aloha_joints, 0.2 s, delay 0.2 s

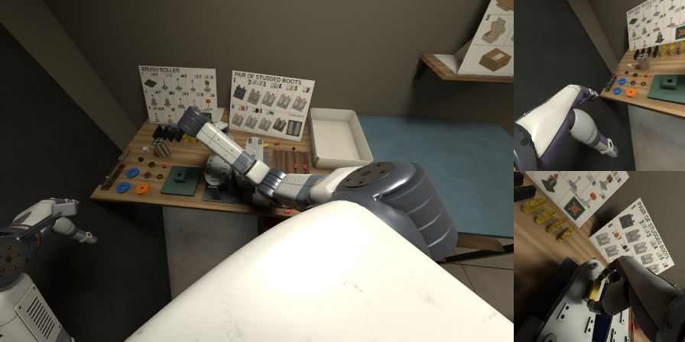R joints 35 8 -19 88 -20 -108 48, 605 -258 146, -14 -13 -98, 69 -73 0, 28, tips 16 17 124, 15 74 125, 7 45 63, -10 43 56, -22 42 51. L joints 19 18 -10 135 12 -102 28, 497 197 253, 18 -9 -98, -98 -8 -18, 96, tips 15 12 123, 21 -106 124, 4 -106 125, -13 -107 122, -28 -104 102. Torso joints 819. Base. Head -40 54. Camera 106 -46 672, 45 -37 -81, -64 -77 0
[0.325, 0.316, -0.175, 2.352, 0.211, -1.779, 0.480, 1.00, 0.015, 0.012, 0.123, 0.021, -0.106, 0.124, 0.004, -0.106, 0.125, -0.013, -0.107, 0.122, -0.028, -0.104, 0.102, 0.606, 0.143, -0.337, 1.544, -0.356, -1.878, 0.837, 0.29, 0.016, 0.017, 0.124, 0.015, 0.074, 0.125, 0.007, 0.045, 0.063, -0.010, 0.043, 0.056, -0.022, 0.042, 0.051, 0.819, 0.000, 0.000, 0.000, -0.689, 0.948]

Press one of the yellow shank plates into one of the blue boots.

[0.325, 0.316, -0.176, 2.352, 0.211, -1.779, 0.480, 1.00, 0.015, 0.012, 0.123, 0.021, -0.106, 0.124, 0.004, -0.106, 0.125, -0.013, -0.107, 0.122, -0.028, -0.104, 0.102, 0.606, 0.139, -0.336, 1.513, -0.358, -1.867, 0.846, 0.13, 0.017, 0.033, 0.122, 0.017, 0.059, 0.123, 0.007, 0.045, 0.063, -0.010, 0.043, 0.056, -0.022, 0.042, 0.050, 0.819, 0.000, 0.000, 0.000, -0.689, 0.948]
